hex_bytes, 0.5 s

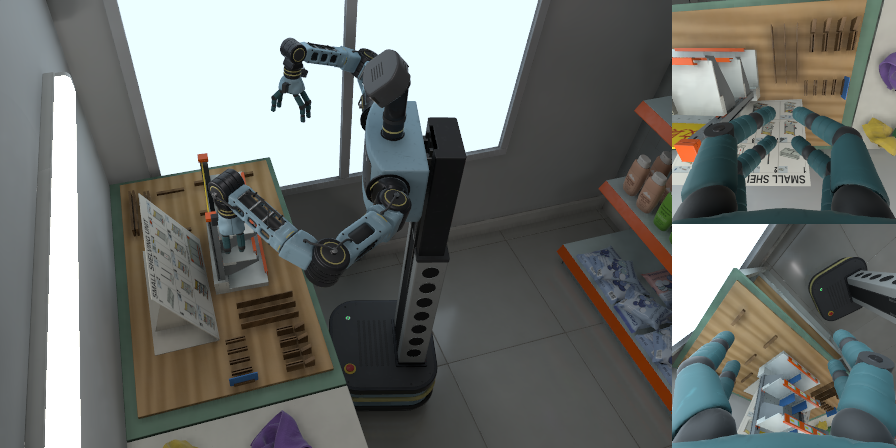R -129 1282 1732, -6 99 -12, 88 0 -48, 103, tips 18 -60 131, 19 59 131, -19 59 131, -19 -59 131. L -249 1246 1088, -3 100 3, 23 4 -97, 17, tips 18 16 131, 19 -16 131, -19 -16 131, -19 16 131. Base. Camera 1611, 2 73 68, 100 -2 0

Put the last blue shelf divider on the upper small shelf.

7FD8037FF80080080013C8008008008008008008008008008008008007AAD5C9F17ED8027E0D95800800800800800800800800800800800800800800800
